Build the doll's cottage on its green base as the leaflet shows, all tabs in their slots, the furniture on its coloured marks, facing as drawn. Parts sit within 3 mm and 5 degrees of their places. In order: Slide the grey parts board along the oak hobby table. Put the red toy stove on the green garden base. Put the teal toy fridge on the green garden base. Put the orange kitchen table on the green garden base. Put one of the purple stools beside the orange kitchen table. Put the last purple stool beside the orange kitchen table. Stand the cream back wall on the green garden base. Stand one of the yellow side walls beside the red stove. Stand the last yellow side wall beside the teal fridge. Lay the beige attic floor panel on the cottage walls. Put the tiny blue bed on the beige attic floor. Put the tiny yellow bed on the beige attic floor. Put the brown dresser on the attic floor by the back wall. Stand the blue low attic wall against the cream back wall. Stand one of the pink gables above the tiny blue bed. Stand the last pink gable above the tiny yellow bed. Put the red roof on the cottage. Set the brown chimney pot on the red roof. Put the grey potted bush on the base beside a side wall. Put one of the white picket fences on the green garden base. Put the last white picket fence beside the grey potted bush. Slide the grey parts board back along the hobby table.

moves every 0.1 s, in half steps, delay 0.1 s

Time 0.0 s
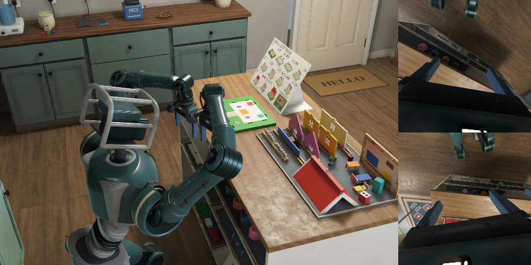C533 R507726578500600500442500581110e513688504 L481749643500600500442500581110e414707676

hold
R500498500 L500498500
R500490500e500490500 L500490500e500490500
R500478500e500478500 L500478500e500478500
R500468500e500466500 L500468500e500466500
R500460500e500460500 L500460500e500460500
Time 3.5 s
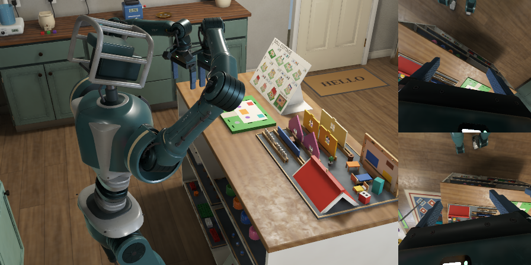C533 R507670578500600500442500581110e513632504 L481694643500600500442500581110e414652676

B504502489
B508503477
B512505465
B516506454
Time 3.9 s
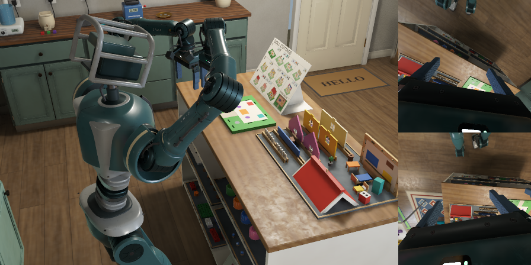C533 R509670575500600500447500585110e511632502 L487694642501600500447500585110e423652679

B519507444
B522508436
B524508430
B526509425
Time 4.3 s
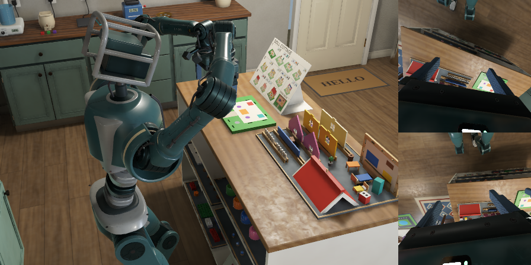C533 R518670565500600500466500594110e506632494 L510694636500600500466500594110e451652684

B527509421
B528509419
B528509420
B527509422
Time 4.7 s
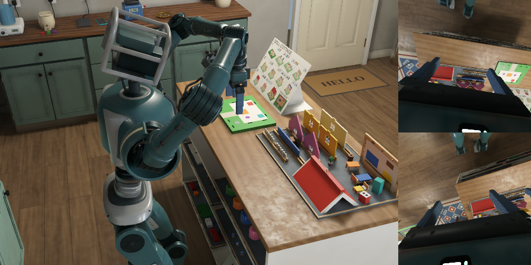C533 R524670554500600500486500599110e496632486 L531694624500600500486500599110e487651683

L500500500 B525509426
B523508432
B521507439
B518506448
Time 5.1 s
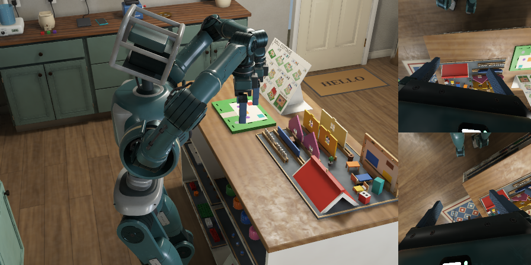C533 R528670541500600500506500600110e486632481 L549694609500600500506500600110e518652676

B515506458
B511505469
B507503480
B502501491
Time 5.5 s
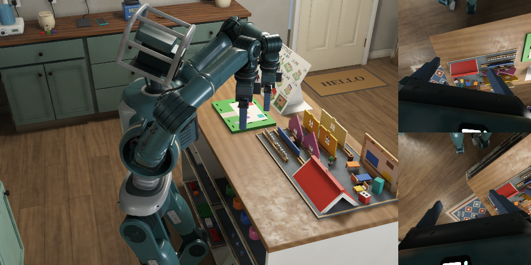C533 R529670535500600500516500599110e482632479 L557694600500600500516500599110e532652670

hold
hold
hold
hold
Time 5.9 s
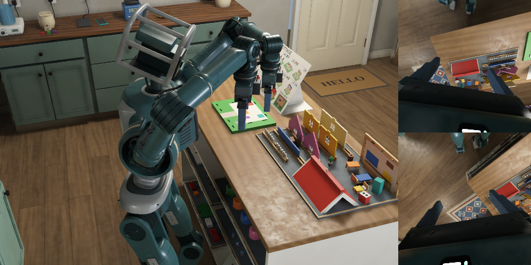C533 R528670535500600500516500599110e481632479 L556694600500600500516500599110e532652670

hold
hold
hold
hold
L506500499499496498500
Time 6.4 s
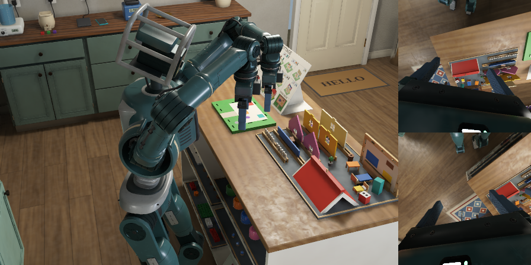C533 R529670535500600500516500599110e481632479 L557694600500600500516500599110e532652670

L514498498497486497500
L523498498495478498500e507510501
L533496500494468496500e510518502
L545496502491458495500e511520504
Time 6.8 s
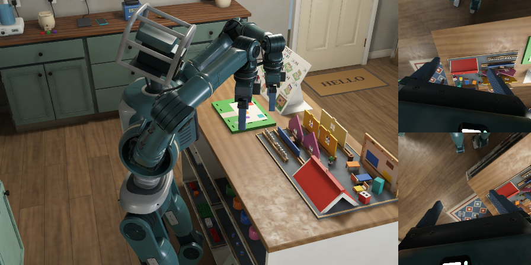C533 R529670535500600500516500599110e481632479 L562693600503600496497504600110e534653670

L554496502489450494500e511522504
L562496505487442495500e513524505
L569498511485432496500e513528505
L578500517482424495500e512530508
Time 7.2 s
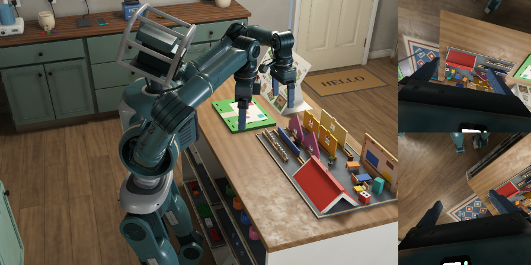C533 R529670535500600500516500599110e481632479 L576692602510599489454514588110e536658671

L583504524481418498500e514536507
L587506533481412498500e514538507
L590512543480406500500e515538504
L589516552478402501500e510538508
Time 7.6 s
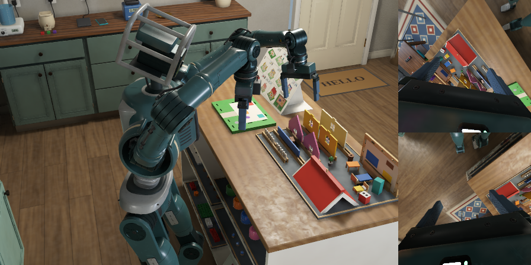C533 R529670535500600500516500599110e481632479 L592694608518597485415523547110e539666672

L587524561477400504500e510542508
L585530571477398504500e509542509
L580536580478396505500e507542510
L573540588480396505500e508540507
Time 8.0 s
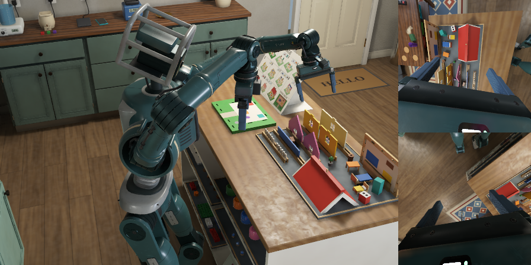C533 R529670535500600500516500599110e481632479 L612701625526595486409520463110e541675674

L564546592481400506500e502540510
L554552594483404506500e502540510
L545554594485406505500e499536512
L535554592487412506500e499536507
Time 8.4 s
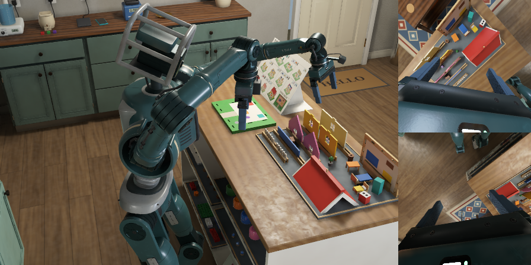C533 R529670535500600500516500599110e481632479 L622710642529595493447509416110e542683676

L525552590491420504500e499532507
L517550582493428503500e495530509
L512544574495436502500e496526506
L507540565495444502500
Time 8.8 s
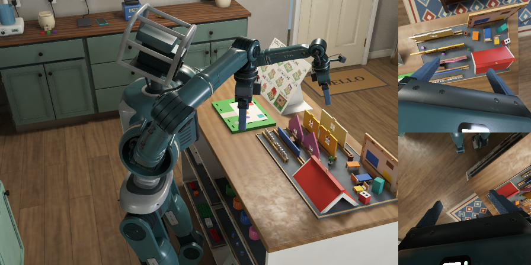C533 R528670535500600500516500599110e481633479 L626722661527596503504502400110e541689677

L502534554496454502500
L501524541498466501500
L500518529498478501500
L498510516500488500500
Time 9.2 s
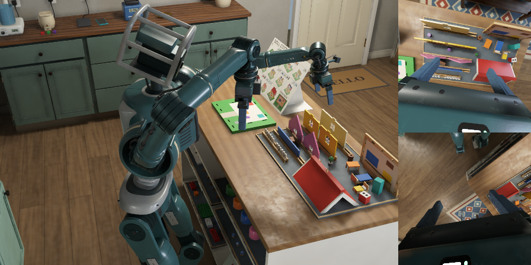C533 R528670535500600500516500599110e481633479 L627727669525597506525500403110e541691678

hold
L500500500
L500500500500500500500
hold
R501502497 L499502498
R501506488 L496510495501506502500
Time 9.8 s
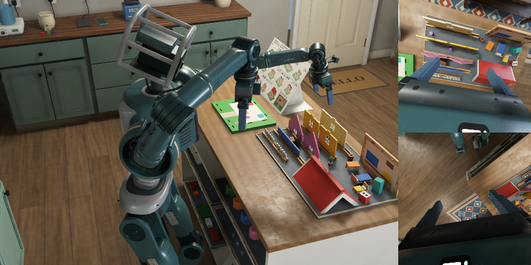C533 R529670535500600500516500599110e481633479 L626727669525597507527500404110e541692678

R501512473 L491520491502512504460
R503520453e489518466 L485534487504520505460
R503528433e481526454 L481544482505526506460e492524510
R503534420e478538446 L480546480506532508460
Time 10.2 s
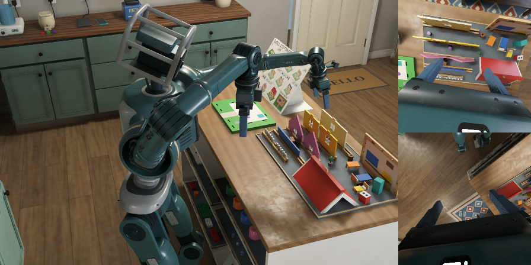C533 R529674526500600500516500599110e479637472 L624734667523597506514503401087e539695680

R503538411e475548445 L478546481506536508460
R505540405e473552446 L479544483506536508462
R504538408e473552451 L481542482504536509500
R505538410e474550457 L483540481503536507500
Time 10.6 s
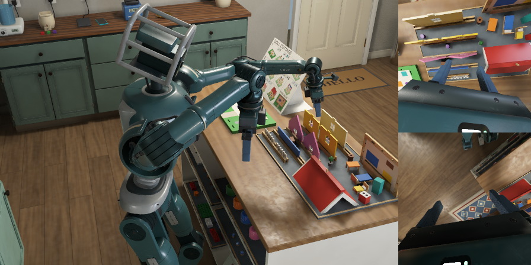C533 R530683504500600501516499599110e473648461 L619744663518598505484508402046e538699681

R505536414e475548463 L482538484503536507500
R504532426e480542470 L483536486503536507500
R501526440e484534479 L483538486504536509500
R502518460 L484538485503536507500
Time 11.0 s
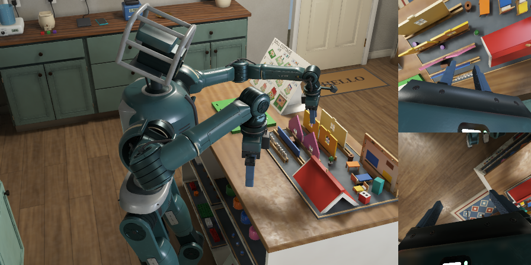C533 R531690489500600501516499599110e469657454 L615752660513599504459509409040e537702682

R502510475 L484538485503536507500
R501504488 L483538488503536507500
L485538487501536508500
L485538487501536506500
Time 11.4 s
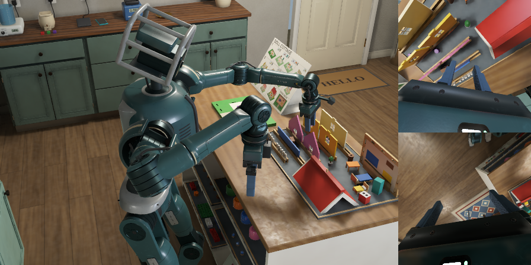C533 R531690487500600500516500599110e468659453 L612759657510599503438508422040e537704682

L485540487501536506500
L486542489501536506500
L486544489501536506500
L486546489501536506500
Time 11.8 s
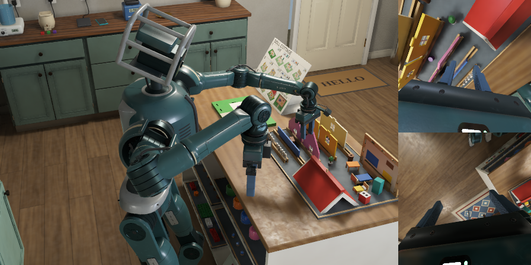C533 R531690487500600500517500599110e468659453 L609769654505600502417505444040e537708681

L486550489499538507500
L489552490499536507500
L489558490499534507500
L491560491500526504500
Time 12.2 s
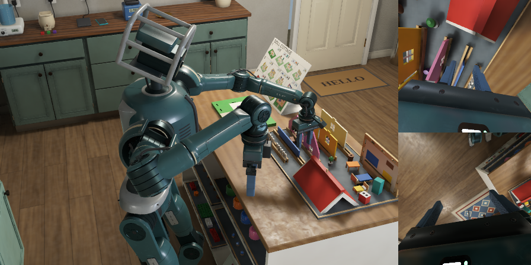C533 R531690487500600500517500599110e468659453 L607781652500600500406500467040e538712678

L494558496499516503500
L497546499
L499532498
L500516500
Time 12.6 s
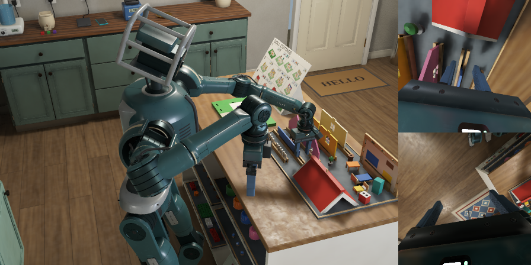C533 R531690487500600500517500599110e468659453 L606789652499600500404499471040e538716676

hold
hold
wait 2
L502510499
L504522500
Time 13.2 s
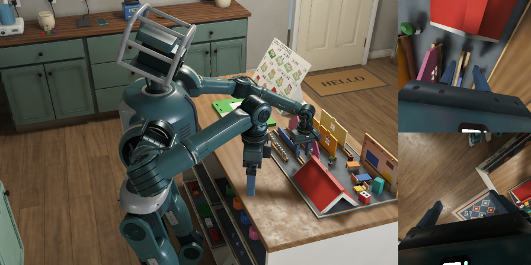C533 R531690487500600500517500599110e468659453 L606790652500600500404500471040e538717675

L504534500502500499500
L503540501
L502536499
L500526500
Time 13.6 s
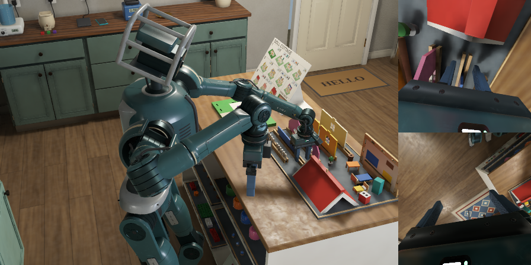C533 R531690487500600500517500599110e468659453 L607797652500600501404500471040e539720672

L500512500
hold
hold
L500500500500500500460
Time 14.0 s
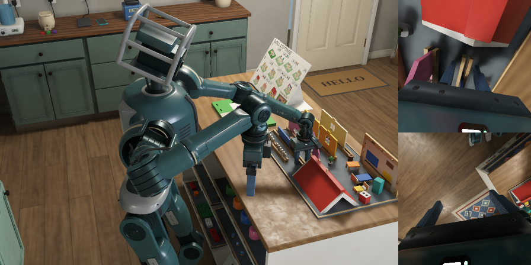C533 R531690487500600500517500599110e468659453 L607800652500600501404500471040e539721671

hold
hold
hold
hold
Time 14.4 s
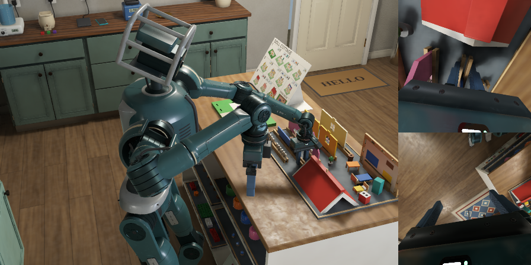C533 R531690487500600500517500599110e468659453 L607800652500600501404500471022e539721671

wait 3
L495500498
L488500497
L474500492
L461500487
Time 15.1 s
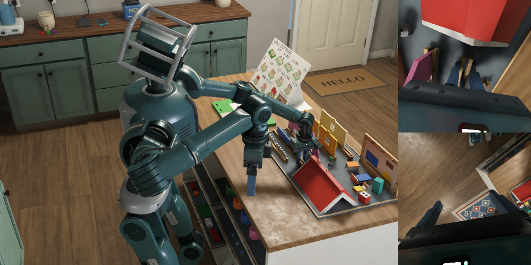C533 R531690487500600500517500599110e468659453 L605800651500600501404500471022e538720673

L450500486
L442500483
L436500481
L435500479
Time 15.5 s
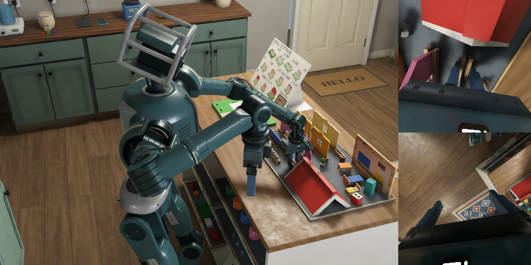C533 R531690487500600500517500599110e468659453 L594800648501600501405501470022e532720682

L434500480
L435500479
L435500479
L435500479
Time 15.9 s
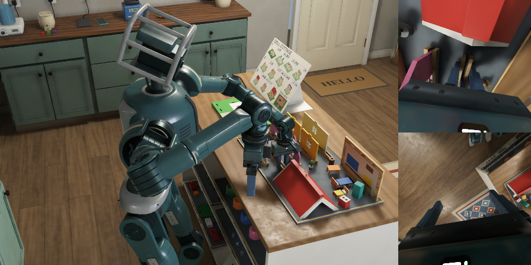C533 R531690487500600500517500599110e468659453 L581800644501600501405501470022e526719688

L434500481
L436500481499502503500
L441500481
L446500483
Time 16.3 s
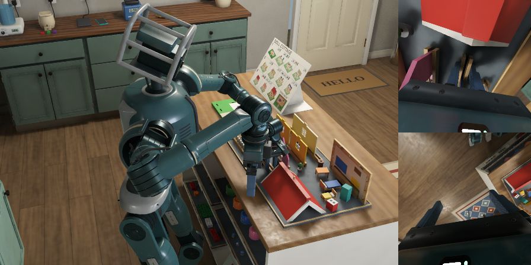C533 R531690487500600500517500599110e468659453 L567800640501600501405501470022e522718692

L457500487
L465500490
L474500492
L482500495
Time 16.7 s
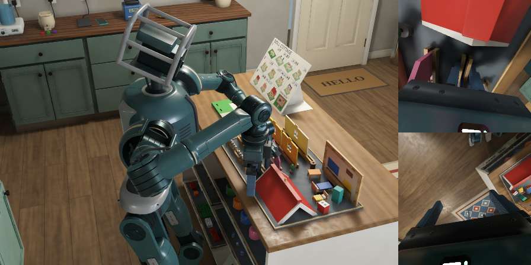C533 R531690487500600500517500599110e468659453 L561800638501600501405501470022e520718694

L489500496
hold
L495500498
hold
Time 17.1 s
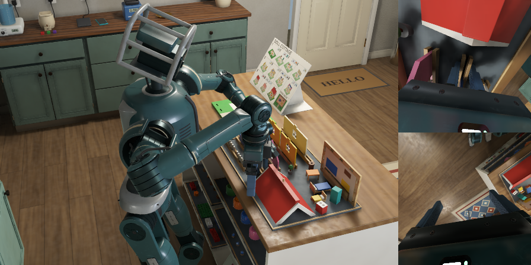C533 R531690487500600500517500599110e468659453 L561800638501600501405501470022e520718694

L495500498499502503514
hold
hold
hold
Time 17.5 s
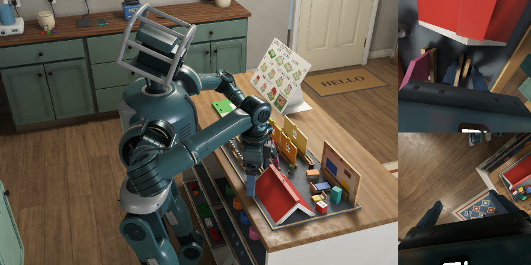C533 R531690487500600500517500599110e468659453 L560800637500600501404500471036e519718694

L505500502
hold
hold
hold
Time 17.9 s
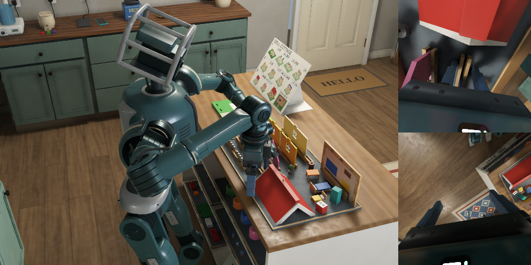C533 R531690487500600500517500599110e468659453 L560800637500600501404500471036e520718694

L500500500
hold
L500498500
L500488500
L500476500
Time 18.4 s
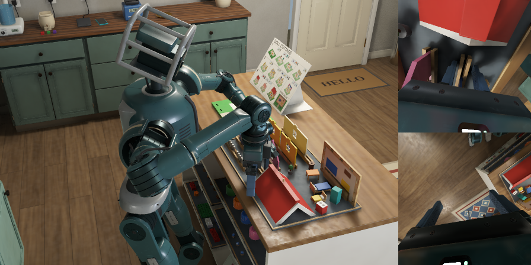C533 R531690487500600500517500599110e468659453 L560799637500600501404500471036e520718694

L502454499
L504436500500502500510
L514420498500512500500
L525412497500524500500
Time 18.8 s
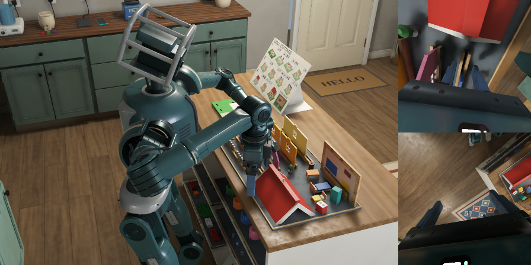C533 R531690487500600500517500599110e468659453 L561789637500600501404500473040e519713696

L537416494500530500500
L546428495500532500500
L556440492500534500500e531480481
L562448492500532500500
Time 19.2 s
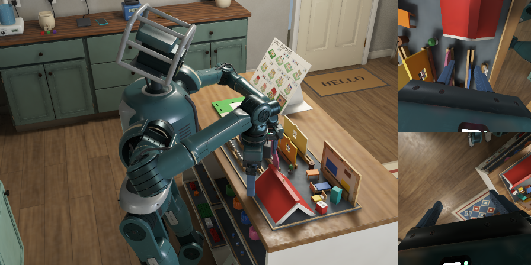C533 R531690487500600500517500599110e468659453 L569772636500600500400500494046e524709694

L559454491500526500500
R500500500 L549462493500520500500
L538474496500514500500
L523484498500508500500
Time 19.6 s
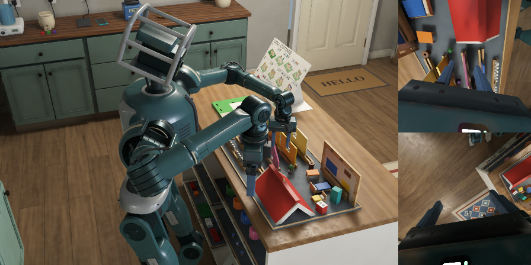C533 R531690487500600500517500599110e468659453 L581762635500600500401500513046e530706689

L510492498
hold
hold
hold
